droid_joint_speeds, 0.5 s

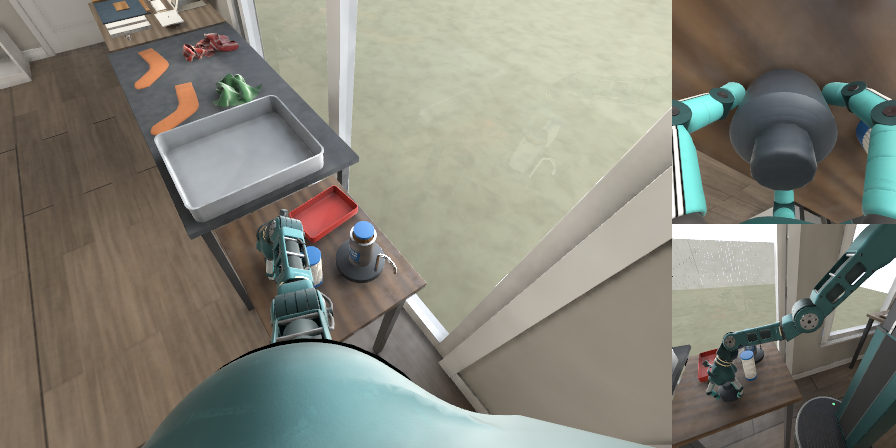R joints 1 31 45 31 -46 130, 588 35 22, 0 0 -100, -83 -56 0, 78, tips 0 -47 152, 41 23 152, -41 24 152. Torso joints 791. Base. Head -14 55. Camera 99 -17 875, 56 -14 -82, -24 -97 0

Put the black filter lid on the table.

[0.00, -0.08, 0.32, -0.10, -0.21, 0.16, 0.36, 0.000, -0.018, 0.000, 0.017, 0.011, 0.001, -0.013, 0.009, 0.000, 0.000, 0.000, 0.000, 0.000, 0.00, 0.00]
